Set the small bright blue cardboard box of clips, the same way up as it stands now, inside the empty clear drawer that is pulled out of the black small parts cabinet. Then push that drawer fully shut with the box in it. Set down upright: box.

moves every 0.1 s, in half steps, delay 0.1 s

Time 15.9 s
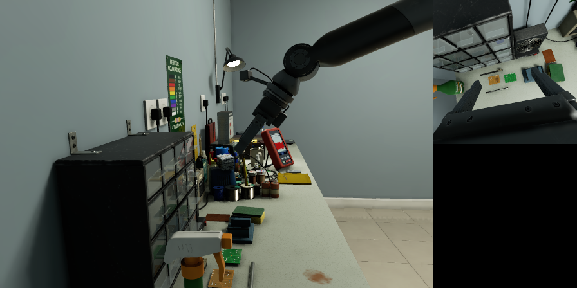C509 R511532436441580510517500599110e637458396

done
